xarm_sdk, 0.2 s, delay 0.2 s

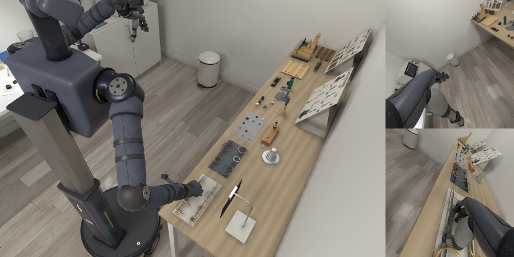R 118 -462 807, 3 -1 -100, 94 -35 3, 11, tips 17 28 106, 18 63 108, 6 44 74, -10 40 66, -22 39 59. L 546 43 1322, 0 0 -100, -100 0 0, 96, tips 15 12 123, 21 -106 124, 4 -106 125, -13 -107 122, -28 -104 102. Base. Camera -421 -689 1945, 61 27 -74, 43 -90 3
right.set_servo_cartesian([117.5, -461.6, 807.4, 178.4, -0.1, 69.7])
right.set_gripper_position(96)
right.move_thumb(17.1, 27.7, 105.9)
right.move_index(18.0, 63.3, 107.9)
right.move_middle(6.2, 43.6, 74.0)
right.move_ring(-9.6, 40.0, 65.7)
right.move_little(-21.6, 38.9, 59.0)
left.set_servo_cartesian([546.3, 42.6, 1321.8, 180.0, 0.0, -90.0])
left.set_gripper_position(850)
left.move_thumb(15.0, 12.0, 123.1)
left.move_index(21.1, -105.6, 124.2)
left.move_middle(4.0, -106.2, 125.3)
left.move_ring(-12.6, -106.9, 121.5)
left.move_little(-28.2, -104.4, 102.2)
base.move(0.0, 0.0, 0.0)

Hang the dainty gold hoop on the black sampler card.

right.set_servo_cartesian([117.5, -461.8, 807.1, 178.4, -0.1, 69.6])
right.set_gripper_position(0)
right.move_thumb(17.2, 30.7, 105.7)
right.move_index(17.9, 59.3, 106.6)
right.move_middle(6.2, 43.7, 68.9)
right.move_ring(-9.6, 40.3, 60.6)
right.move_little(-20.6, 38.9, 56.0)
left.set_servo_cartesian([546.3, 42.3, 1321.8, 180.0, 0.0, -90.0])
base.move(0.2, 0.0, 0.0)
